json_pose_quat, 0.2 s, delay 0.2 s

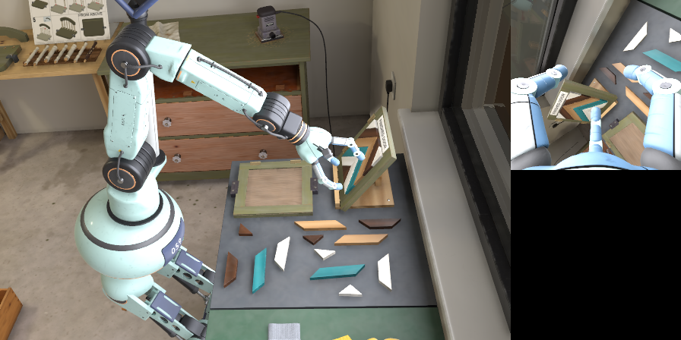R 546 89 304, 64 19 -74, -71 -20 -67, 88, tips 0 -53 147, 45 26 147, -45 26 147. Base. Camera 767 -947 1226, -31 69 -65, 94 32 -11
{"arm": {"position": [0.546, 0.089, 0.304], "rotation": [0.289, -0.746, 0.561, -0.212], "gripper": 0.088, "thumb": [0.000, -0.053, 0.147], "index": [0.045, 0.026, 0.147], "middle": [-0.045, 0.026, 0.147]}, "base": [0.000, 0.000, 0.000]}

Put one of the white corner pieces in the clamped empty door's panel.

{"arm": {"position": [0.547, 0.089, 0.265], "thumb": [0.000, -0.053, 0.146], "index": [0.045, 0.026, 0.146], "middle": [-0.045, 0.026, 0.146]}}
